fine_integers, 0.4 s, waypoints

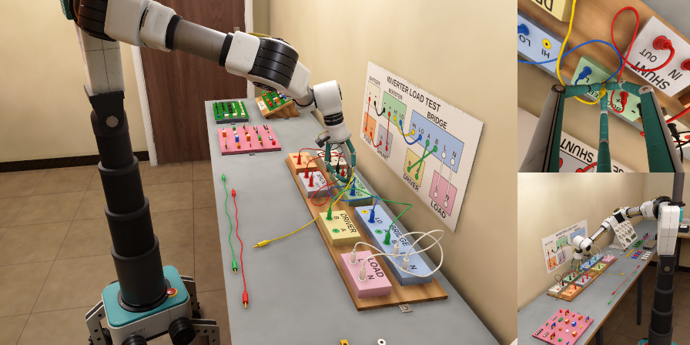R 664 -322 68, 20 -19 -96, 30 94 -13, 6, tips 0 -9 198, 8 4 197, -9 6 198. Base. Camera -107 -1194 703, 40 79 -47, 89 -46 -2
66356,-32208,6819,4240,28707,-2381,644,0,-932,19758,803,442,19713,-865,573,19827,0,0,0

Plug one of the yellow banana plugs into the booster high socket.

66270,-32137,5005,4238,28710,-2383,3084,0,1700,18637,-2230,-1264,18104,2439,-1431,18023,9,-1,0
